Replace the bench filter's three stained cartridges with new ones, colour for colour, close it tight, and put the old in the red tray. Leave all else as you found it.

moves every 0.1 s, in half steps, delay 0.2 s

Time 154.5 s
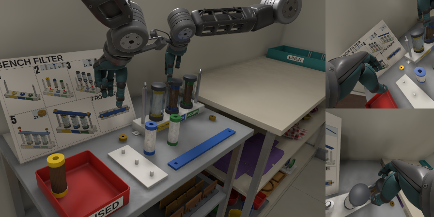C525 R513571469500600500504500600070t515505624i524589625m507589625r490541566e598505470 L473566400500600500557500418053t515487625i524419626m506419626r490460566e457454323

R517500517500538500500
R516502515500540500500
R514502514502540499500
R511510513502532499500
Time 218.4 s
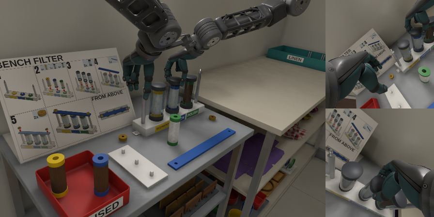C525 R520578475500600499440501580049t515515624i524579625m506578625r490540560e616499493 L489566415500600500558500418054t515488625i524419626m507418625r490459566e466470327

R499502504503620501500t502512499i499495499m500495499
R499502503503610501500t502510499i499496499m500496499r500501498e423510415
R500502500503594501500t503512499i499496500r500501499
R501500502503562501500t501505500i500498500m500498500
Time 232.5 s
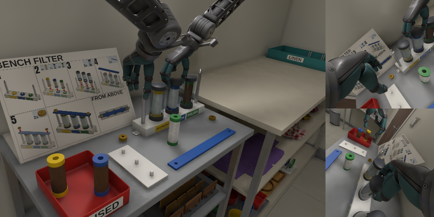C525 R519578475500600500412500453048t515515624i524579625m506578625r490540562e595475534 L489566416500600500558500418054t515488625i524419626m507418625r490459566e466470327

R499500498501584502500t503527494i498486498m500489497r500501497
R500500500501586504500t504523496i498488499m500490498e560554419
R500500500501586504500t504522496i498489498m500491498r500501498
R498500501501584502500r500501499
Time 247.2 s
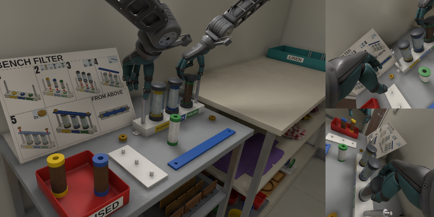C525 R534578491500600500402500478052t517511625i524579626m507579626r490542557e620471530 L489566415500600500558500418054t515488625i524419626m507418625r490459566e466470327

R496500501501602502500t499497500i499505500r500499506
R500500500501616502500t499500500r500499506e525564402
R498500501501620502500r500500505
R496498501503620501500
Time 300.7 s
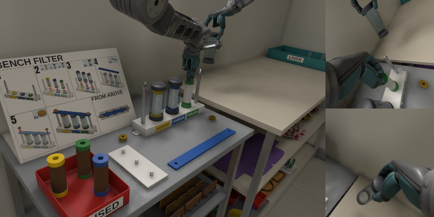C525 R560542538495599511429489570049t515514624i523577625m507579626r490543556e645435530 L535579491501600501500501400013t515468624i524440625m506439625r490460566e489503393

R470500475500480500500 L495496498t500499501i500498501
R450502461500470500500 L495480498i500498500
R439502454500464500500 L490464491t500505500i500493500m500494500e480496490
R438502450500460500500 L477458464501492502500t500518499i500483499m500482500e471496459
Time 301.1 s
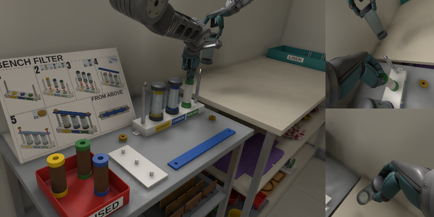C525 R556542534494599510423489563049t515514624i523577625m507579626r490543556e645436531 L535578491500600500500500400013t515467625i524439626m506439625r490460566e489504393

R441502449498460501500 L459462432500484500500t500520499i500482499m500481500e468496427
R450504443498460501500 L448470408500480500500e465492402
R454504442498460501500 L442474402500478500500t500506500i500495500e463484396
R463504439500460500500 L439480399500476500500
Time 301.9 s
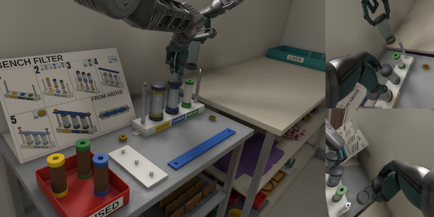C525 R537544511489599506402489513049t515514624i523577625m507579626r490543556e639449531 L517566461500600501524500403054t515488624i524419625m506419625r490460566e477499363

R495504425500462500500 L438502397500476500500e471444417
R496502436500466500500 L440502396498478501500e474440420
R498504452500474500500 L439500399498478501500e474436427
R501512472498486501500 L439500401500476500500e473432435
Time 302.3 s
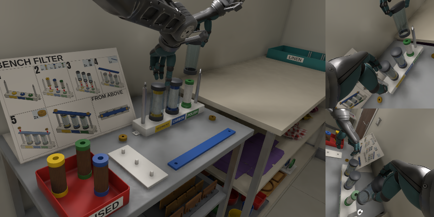C525 R535544496488599502402488486049t515514624i523577625m507579626r490543556e637453532 L504566440500600500540500408054t515488624i524419625m506419625r490460566e471489345

R501518485498494501500 L442500402500476500500e472432444
R501514496 L453502421500482500500
L468502446500488500500
L482500474
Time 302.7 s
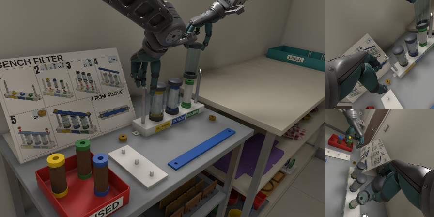C525 R535547490487599500403488477049t515514624i523577625m507579626r490543556e634456532 L492566420500600500554500416054t515488624i524419625m506419625r490460566e466475332

hold
hold
L502502499
hold
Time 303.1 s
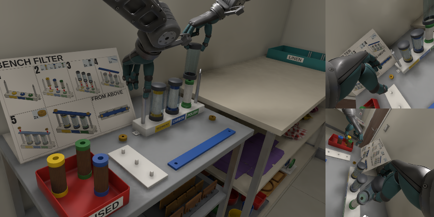C525 R535547490487599500403488477049t515514624i523577625m507579626r490543556e634456532 L489566416500600501557500418054t515488624i524419625m506419625r490460566e463470328

R500506500
R501516502501500502500
R501532502
R500548500501500502500
R500564500
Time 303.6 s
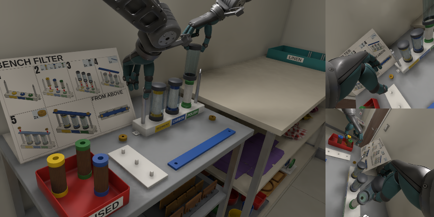C525 R535548491487599501403487477049t515514624i523577625m507579626r490543556e634457532 L489566415500600500557500418054t515488624i524419625m506419625r490460566e464470328

R499570498e484540485
R500572500
R500572500
R502564499
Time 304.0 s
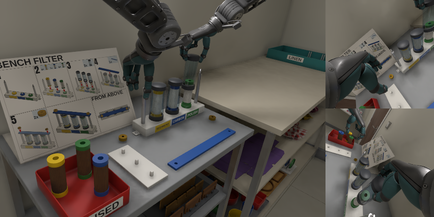C525 R535560491486599501404487477049t515514624i523577625m507579626r490543556e632464529 L489566415500600500557500418054t515488624i524419625m506419625r490460566e464470328

R502544499
R501528502
R498522501
R500520500
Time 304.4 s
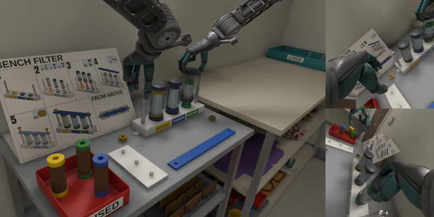C525 R535573490486599501403486478049t515514624i523577625m507579626r490543556e630472524 L489566415500600500557500418054t515488624i524419625m506419625r490460566e464470328

R500516500
R500512500
Rt502520497m499488497
Rt503521497
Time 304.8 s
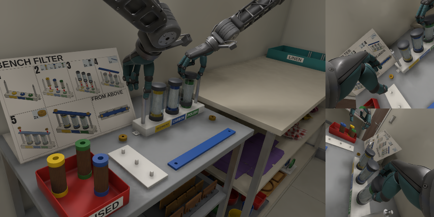C525 R534577491486599501404486478049t515514624i523577625m507579626r490543556e629474523 L489566415500600500557500418054t515488624i524419625m506419625r490460566e464470328

Rt503523496i499490498m500487496
Rm500486497
Rt503524496i499489499
R504502501t503525495
R504496501i499488498m500485496
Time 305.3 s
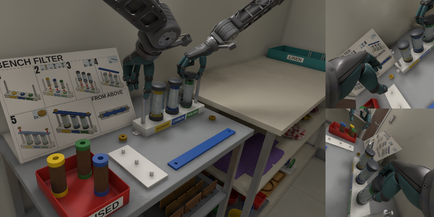C525 R534577491486599501403487478049t515514624i524577625m506579625r490543556e629474523 L489566416500600500557500418054t515488624i524419625m506419625r490460566e464470328

Rt503524496m500486496
R500498500t501523496i498489498
Rt501522496i498491499m500488497
Rt500520497i499492499m501489498
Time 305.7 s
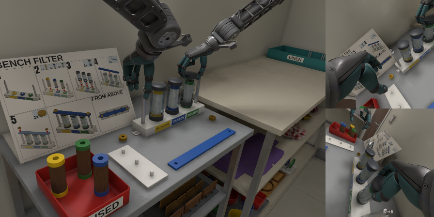C525 R535576491486599501403487478049t516514624i524577625m506578625r490543556e629474523 L489566415500600500557500418054t515488624i524419625m506419625r490460566e464470328

R500498500
R502500499t500519497m500489498
R506502498t500518497i499492499
R508504497i499493499m500490497
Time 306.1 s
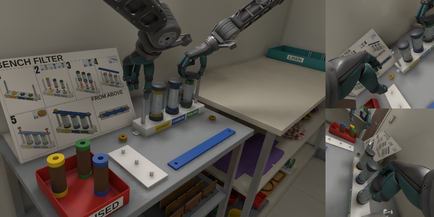C525 R535576491486599501403487478049t516514624i524577625m507579626r490543556e629474523 L489566415500600500557500418054t515488624i524419625m506419625r490460566e464470328

R506506498
R502506499
Rt501519497i499492499m500489497
Rt502522496i499489498m500486497
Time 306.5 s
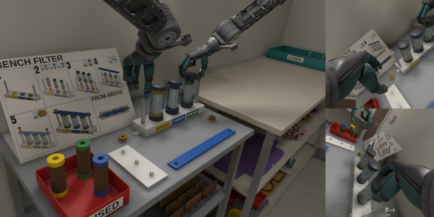C525 R535577490486599501403486478049t515515624i524579626m506580626r490543556e630474522 L489566415500600500557500418054t515488624i524419625m506419625r490460566e464470328

Rt502524495i499487498m500484496
Rt502525495
hold
R502502499500506500500t502523495i498488498m500485496
R500502500500516500500
R499502498500528500500t502522496i498489498
R499502498501536502500t502521497m500486497
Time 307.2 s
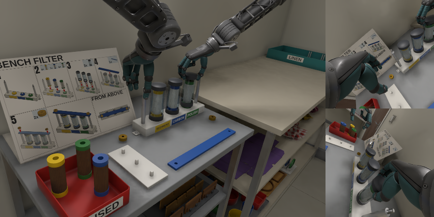C525 R535577490486599501403487479049t515515624i524578625m506580626r490543556e630475521 L489566416500600500557500418054t515488624i524419625m506419625r490460566e464470328

R499502498501540502500i499490499m500487497
R499502498501542502500t503520497e524528436
R497502499500542500500i499491499
R497502499500542500500t504519497
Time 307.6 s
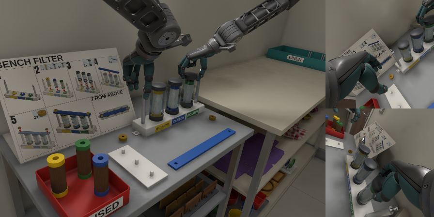C525 R535578490487599504401487501049t514515624i524578625m506580626r490543556e636479511 L489566415500600500557500418054t515488624i524419625m506419625r490460566e464470328

R497502499501542502500
R497502499501542502500
R497502497501542502500t503521496
R497502497501542502500
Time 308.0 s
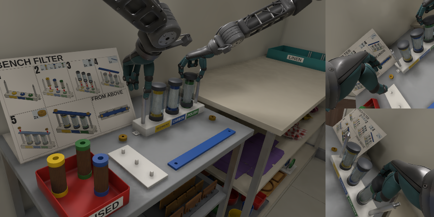C525 R535578491489599508405487530049t515515624i524578625m506580626r490543556e639484499 L489566416500600500557500418054t515488624i524419625m506419625r490460566e464470328

R497502497503542501500t503522496i498490498
R497502499501542502500
R495502498501542502500t503523496i498489498m499486497
R496502499501542502500t503524496e479520446
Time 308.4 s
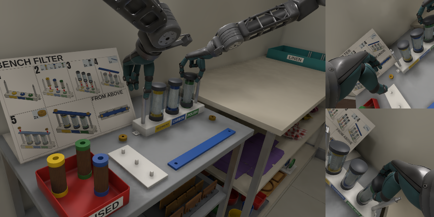C525 R535578491491599511418487556049t515515624i524578625m506580626r490543556e639489486 L489566416500600500557500418054t515488624i524419625m506419625r490460566e464470328

R496502499503542501500t503525495i498488498m500485496
R496502499501542502500
R496502499501542502500
R496502499500542500500
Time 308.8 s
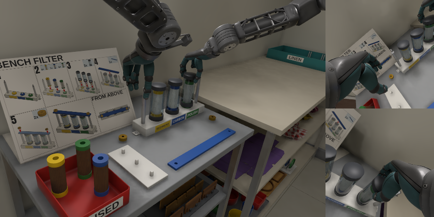C525 R535578491495599513437487577049t515515624i524578625m506580626r490543556e635493475 L489566415500600500557500418054t515488624i524419625m506419625r490460566e464470328

R496502499502542499500
R496502499503542501500t503524496
R496500499503542501500
R496502499501540502500t503523496i499489499m500486497e458516479
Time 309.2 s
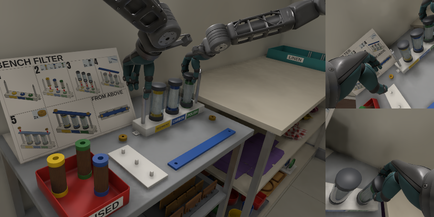C525 R535578491499599513462487592049t514515624i524578625m506580626r490543556e629496464 L489566416500600500557500418054t515488624i524419625m506419625r490460566e464470328

R496502501501540502500e460518506
R496502501503542501500t504521497e459520521
R496502501502542499500t504520497i499490499m500487497e455520522
R496502501500542500500t503519497m500488497e456518524
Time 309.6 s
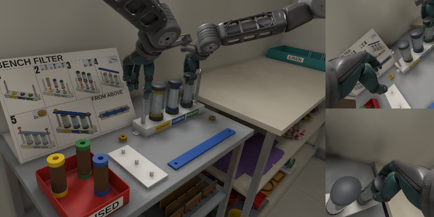C525 R535578491503599513489487599049t514515624i524578625m506580626r490543556e622499459 L489566416500600500557500418054t515488624i524419625m506419625r490460566e464470328

R496502501501542502500i499491498e455514518
R496502501503540501500
R496502501502534499500
R496502501500526500500t503515498i499493499m500491498
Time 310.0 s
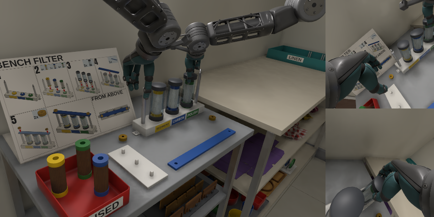C525 R535578491506599512518487597049t514515624i524578626m506580626r490543556e613502463 L489566416500600500557500418054t515488624i524419625m506419625r490460566e464470328

R498502501500514500500t501505500i500498500m500497500
Rt500499500i500501500m500501500
Rt500497500i500503500m500503500
R498502501502500499500t501495500i500505500m500505500
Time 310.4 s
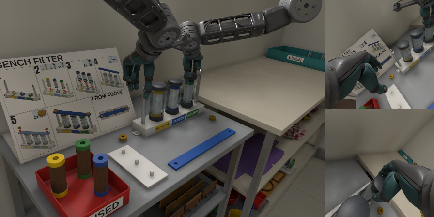C525 R535578491508599510536487592050t514514624i524578625m506580626r490543556e608503460 L489566415500600500557500418054t515488624i524419625m506419625r490460566e464470328

Rt501493500i499507500m500506499r500498504
Rt501496500i499505500m500503499r500499505
Rr500499505
Rm500499500r500499505
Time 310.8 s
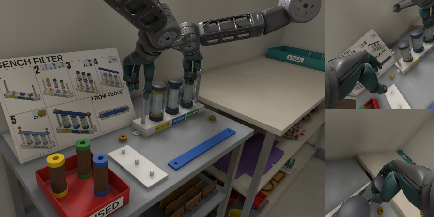C525 R535578491509599511536486592061t515509624i524584625m506586626r490543557e607503460 L489566415500600500557500418054t515488624i524419625m506419625r490460566e464470328

Rr500499504
R500500500498500501500r500499504
R501496502493494505500
R505494502488488508500
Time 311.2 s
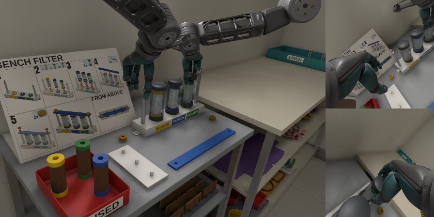C525 R535578491509599511536486592064t515507624i524586625m506586625r490541564e607503460 L489566415500600500557500418054t515488624i524419625m506419625r490460566e464470328

R508492504485486512500e545494531
R507494502484482510500e546492539
R501496504489464506500
R500498500494442502500
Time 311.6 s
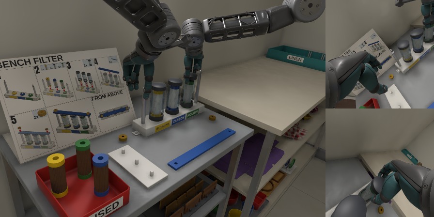C525 R535578491503600505531495595064t515507624i523586625m506586625r490540566e613502463 L489566415500600500557500418054t515488624i524419625m506419625r490460566e464470328

R502500499498416501500
R500500500500398500500e567462604
R501500502501388497500
R501500502499386498500
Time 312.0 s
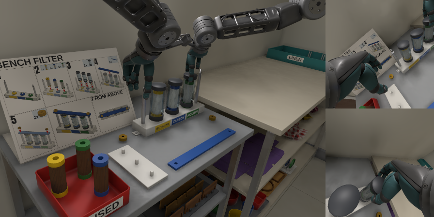C525 R535577491500600500494500600064t515507624i523586625m506586625r490540566e624499474 L489566415500600500557500418054t515488624i524419625m506419625r490460566e464470328

R500500500499386498500e528438626
R500500500498388501500
R498500501498390501500
R500500500497394499500t500505500i500496500m500497500
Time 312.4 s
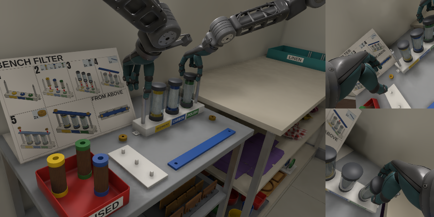C525 R535577491501600501425500566064t515507624i523586625m506586625r490540566e633489498 L489566415500600500557500418054t515488624i524419625m506419625r490460566e464470328

R499500503499408498500t500506500i500495500m500495500
R498498505498424501500t500506500i500495500m500495500e442450595
R499500503498452501500t500500501i500495500m500495500
R498500507500478500500t500503500i500499500m500499500
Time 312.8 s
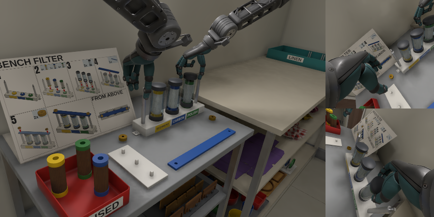C525 R535577491500600501400500499057t515511624i523583625m506583625r490540566e629477520 L489566416500600500557500418054t515488624i524419625m506419625r490460566e464470328

Rt501520497i499492499m500492498r500500498
R500500500t502539490i499483497m500484495r500500497
Rt504546484i498477495m500479493r500500497
R497500499500512500500t503541487i498479496m500481494r500500497
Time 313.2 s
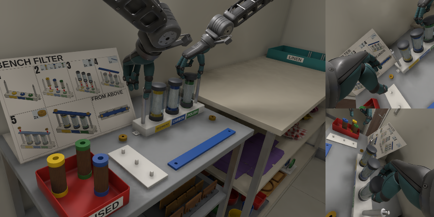C525 R535577491500600501403500477051t516513624i523580625m506579625r490540566e623473528 L489566415500600500557500418054t515488624i524419625m506419625r490460566e464470328

R497500497498538501500t503540488i498478496m500480495r500500497e530524460
R497500497498568501500t502535490i498481497m500483496r500500497
R497500497501590502500t502528493i498485498m500487497r500500497
R497500499501604502500t503520497i499490499m500491499r500501497e536560387
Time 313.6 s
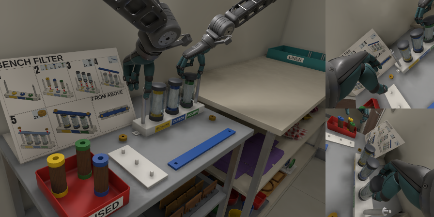C525 R535577491500600500401500487048t515515624i524579625m506578625r490540562e626474525 L489566416500600500557500418054t515488624i524419625m506419625r490460566e464470328

R498500501501614502500t504515498i499493499m500494499r500501497
R496500501501618504500t504511499i499495499m500495499e496566376
R498502501503620501500t503510499i499496499m500497499r500501499
R498500501503620501500t503512499i499495500m500496499
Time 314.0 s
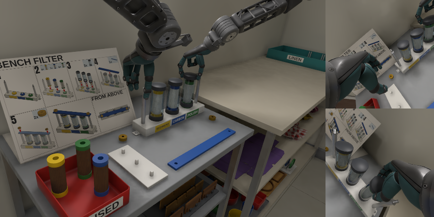C525 R535577491500600499415501553050t514513624i524578625m506578625r490541558e633485504 L489566416500600500557500418054t515488624i524419625m506419625r490460566e464470328

R498500501503620501500t504520497i499492499m500492498e437554372
R498500501503620501500t505530494i498486498m500487497
R498500501503620501500t505535491i498483497m500485496e407538399
R498500501503618501500r500501500e402530420
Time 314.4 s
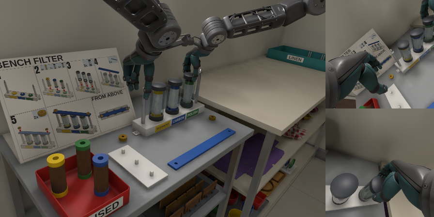C525 R536577491500600499481501598050t514513624i524579625m506578625r490542557e626497478 L489566415500600500557500418054t515488624i524419625m506419625r490460566e464470328

R497500503502604499500t505533492i498484497
R497500503500582500500t504522496i499489499m500490498
R499500503500548500500t501507500i500497500m500497500r500499500
R499500503502514499500t500499500i500501500m500501500
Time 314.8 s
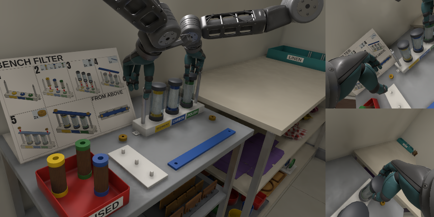C525 R536577491500600500556500583049t514514624i524578625m506578625r490543556e609503461 L489566415500600500557500418054t515488624i524419625m506419625r490460566e464470328

R499500503502472499500t500497500i500503500m500503500
R496500501502438499500t501495500i500505500m500505500
R499500503500408500500t501494500i500506500m501506500r500499504e580488569
R500500500500390500500t501496500i500504500r500498506
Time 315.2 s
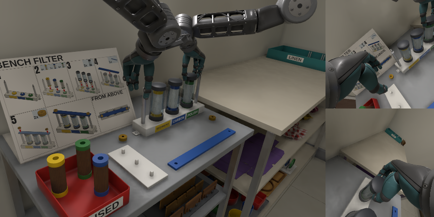C525 R536577491500600500567500575054t514512624i524580625m505581625r490542557e605504458 L489566415500600500557500418054t515488624i524419625m506419625r490460566e464470328

R503500501499382498500t500499500r500498506
R501500497499382498500t500501500r500500505e579458614
R499500498499382498500
R500500500500382500500r500500502
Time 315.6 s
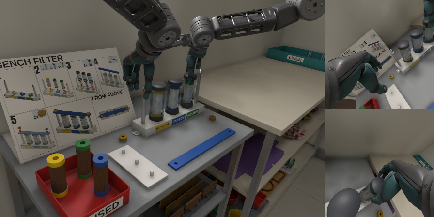C525 R535577492500600500501500600064t515507624i524586625m506586625r490540562e621500474 L489566415500600500557500418054t515488624i524419625m506419625r490460566e464470328

R500500500498382501500e534436626
R500500500497382499500r500500501
R501498502497384499500
R500498500497388499500t500505500i500495500m500495500e471434616
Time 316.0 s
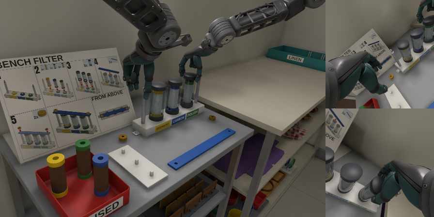C525 R535577491500600501427500569063t515508624i524586625m506586625r490540565e632489498 L489566415500600500557500418054t515488624i524419625m506419625r490460566e464470328

R498498501497402499500
R498498505498424501500t500505500i500495500m500495500
R498500501498482501500t500504500i500495500m500495500
R498500501498540501500t500499500i500499500m500498500
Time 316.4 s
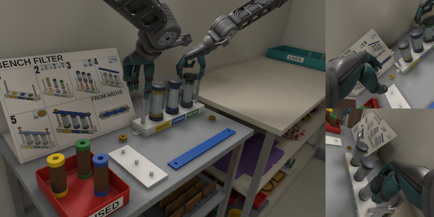C525 R535577491501600501400501499056t515511624i524582625m506583625r490540566e628477521 L489566416500600500557500418054t515488624i524419625m506419625r490460566e464470328

R498502494498582501500t500518498i499492499m500493498r500500499e546548414
R498500501501600502500t503536491i498483497m499484496r500500497
R499500503501612502500t506548483i498476495m499477493
R498500505501618502500t505544485i498478495m499479493r500500497e504566375
